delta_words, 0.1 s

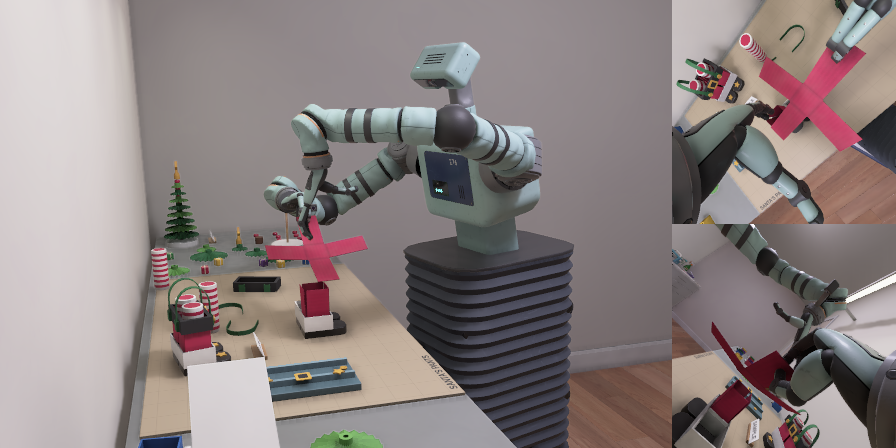R -79 318 1564, 21 66 -72, 24 -75 -62, 0, tips 15 30 90, 16 40 91, 5 38 54. L -10 280 1449, 65 74 15, 72 -67 17, 81, tips 12 31 89, 18 -110 90, 4 -111 90. Base. Camera 539, -1 20 98, 100 3 0

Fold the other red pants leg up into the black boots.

R left 16 down 1 near 29 tipnear 1 cw 1 open 1t501511494i502490493m500500500 L down 1 near 1 tipaway 0t500500500i500500501m500500500 B500500500
